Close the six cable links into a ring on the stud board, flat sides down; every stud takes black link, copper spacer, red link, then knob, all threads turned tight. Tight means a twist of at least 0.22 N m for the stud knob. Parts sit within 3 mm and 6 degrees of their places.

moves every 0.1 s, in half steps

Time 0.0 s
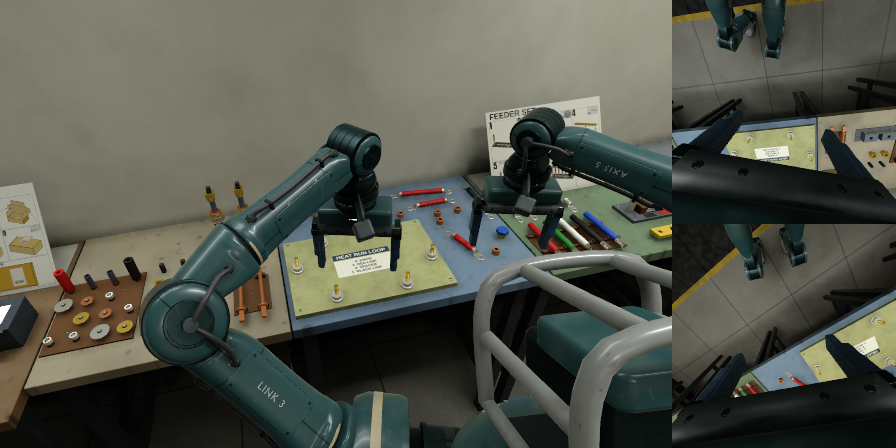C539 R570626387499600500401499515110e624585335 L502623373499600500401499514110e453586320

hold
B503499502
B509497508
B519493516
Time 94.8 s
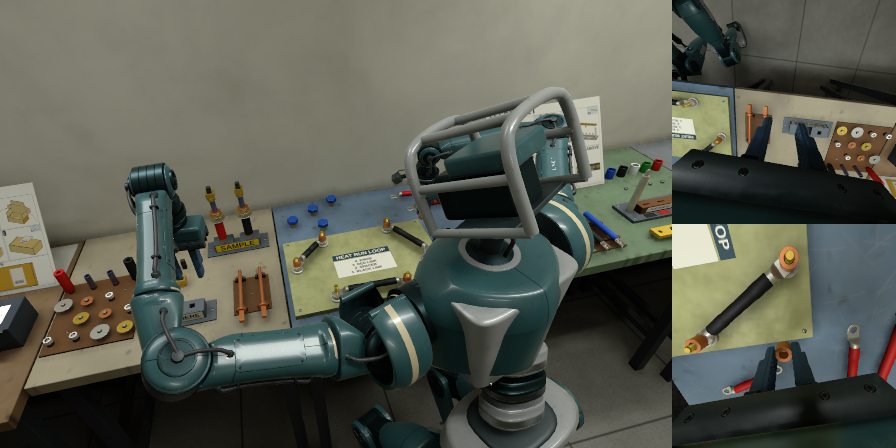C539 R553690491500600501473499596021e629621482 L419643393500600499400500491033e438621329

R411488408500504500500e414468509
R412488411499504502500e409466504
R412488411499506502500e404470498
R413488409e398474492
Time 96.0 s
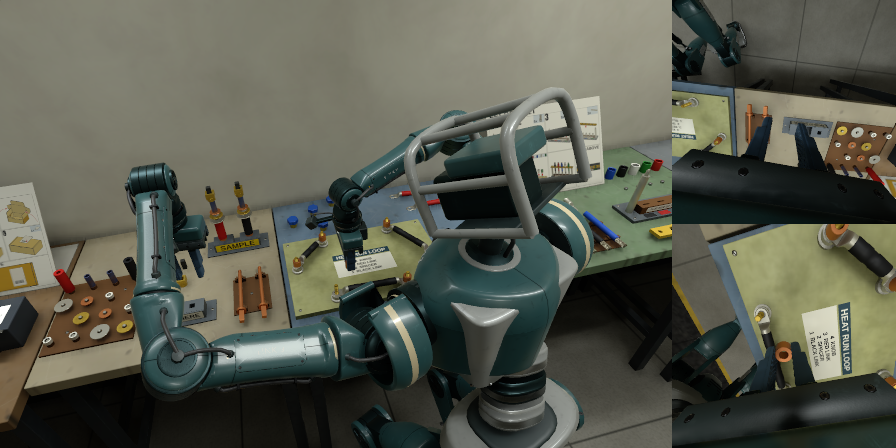C539 R496682432500600500481500598021e565609467 L419643393500600499400500491033e438621329

R443502441
R463512462
R480520482
R493520496
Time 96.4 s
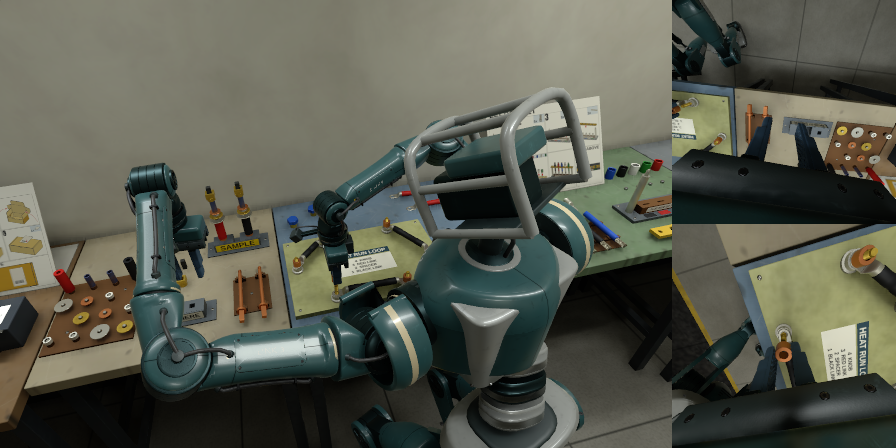C539 R489685425499600499482501598021e555612460 L419643393500600499400500491033e438621329

R498516501
R500510500
R500506500
hold
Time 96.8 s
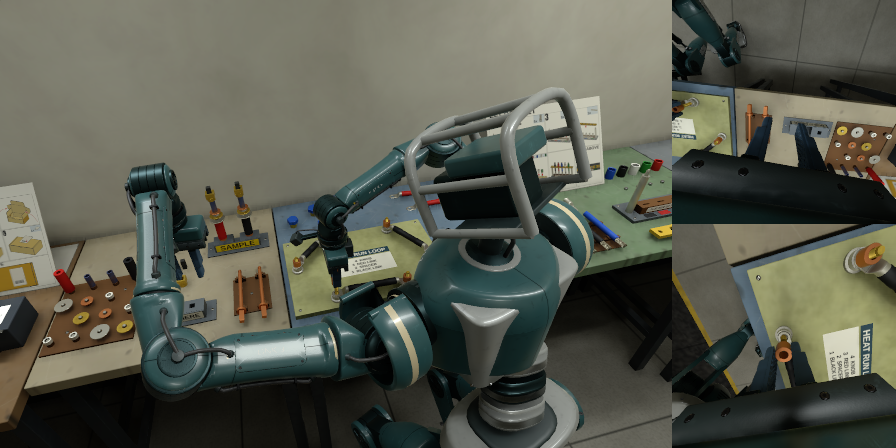C539 R489687425499600499482501598021e554613461 L419643393500600499400500491033e438621329

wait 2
R502502501
R500506500
R500510500
R500512500
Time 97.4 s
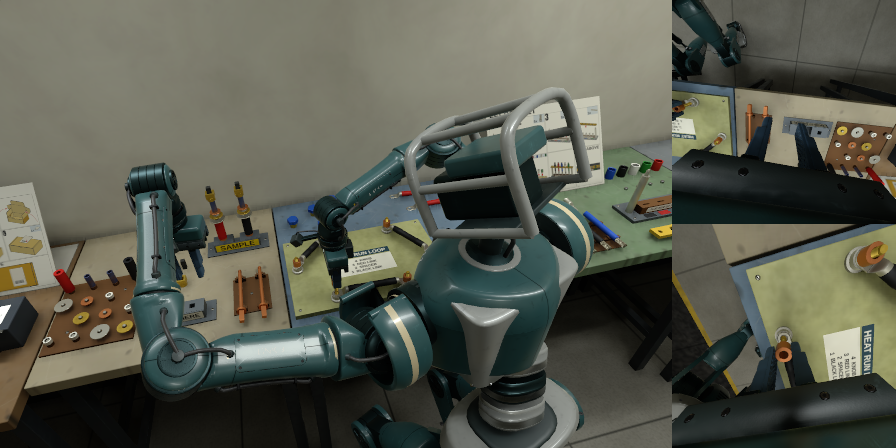C539 R489688425499600499482501598021e554614461 L419643393500600499400500491033e438621329

R500512500
R500510500
R500510500
R500510500
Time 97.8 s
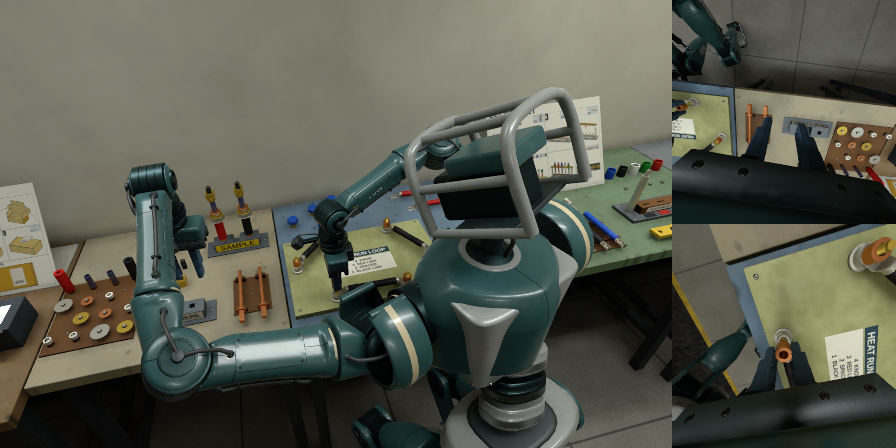C539 R489691426499600499482501598021e554615461 L419643393500600499400500491033e438621329

R500510500
R500510500e497498495
R500510500
R500510500
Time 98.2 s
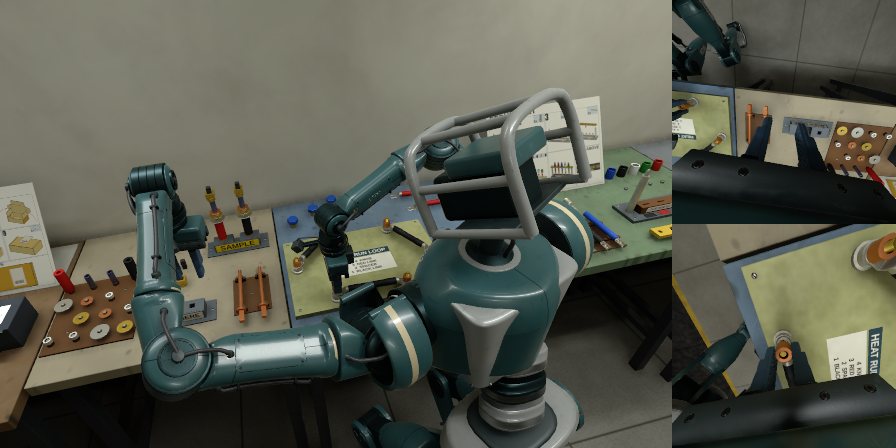C539 R489693426499600499482501598021e553615460 L419643393500600499400500491033e438621329

R501510498
R500510500
R500510500
R500510500
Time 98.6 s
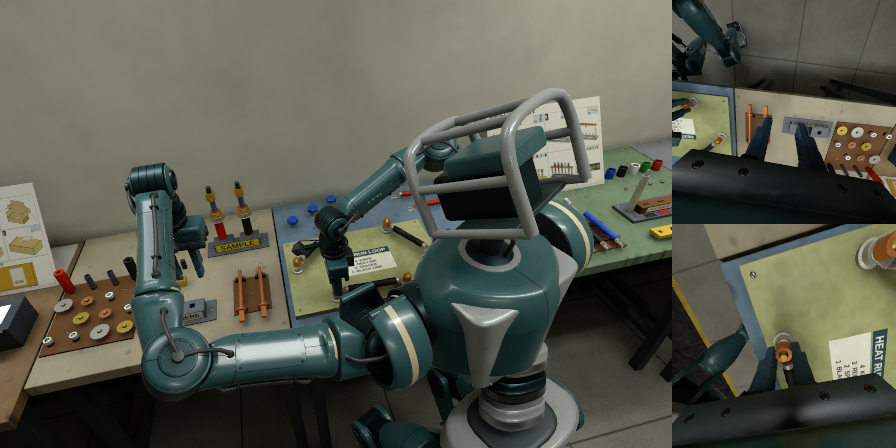C539 R489695425499600499482501598021e553616461 L419643393500600499400500491033e438621329

R500508500
hold
R500502500
hold
hold
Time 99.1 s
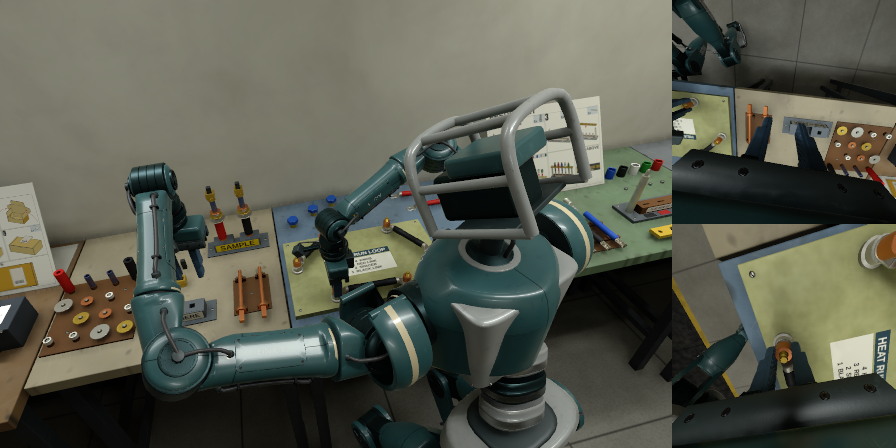C539 R489696425499600499482501598021e552616461 L419643393500600499400500491033e438621329

R500502500500500500512
hold
R500500500
hold
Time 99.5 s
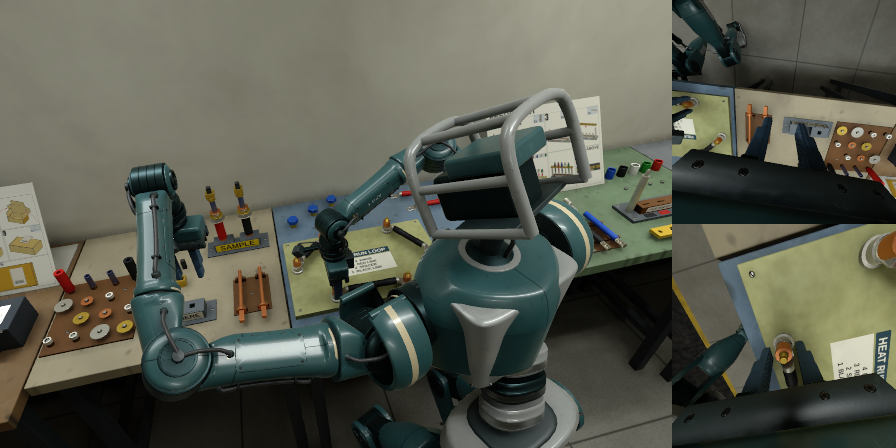C539 R489696425499600499482501598033e552617461 L419643393500600499400500491033e438621329

R501486502
R500464508
R511448518500502500500
R531444528500504500500
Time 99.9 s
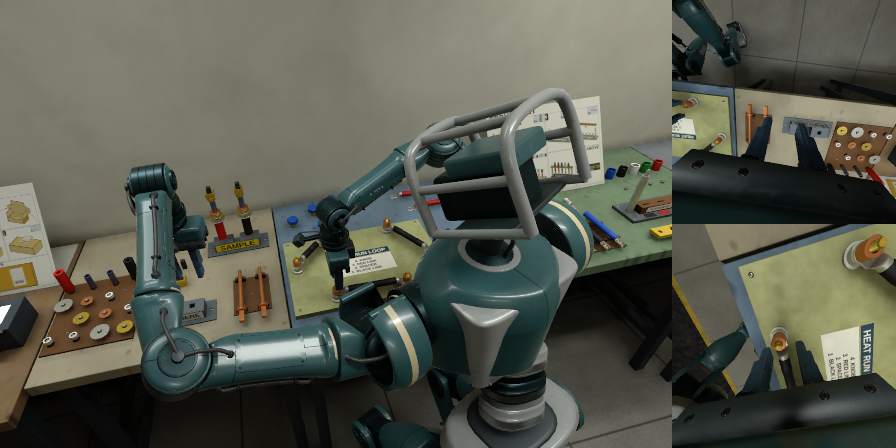C539 R491688428499600499483501599033e555614461 L419643393500600499400500491033e438621329

R563458540500512500500
R594480549500524500500
R613498555501536498500
R619504557501546498500e611468540
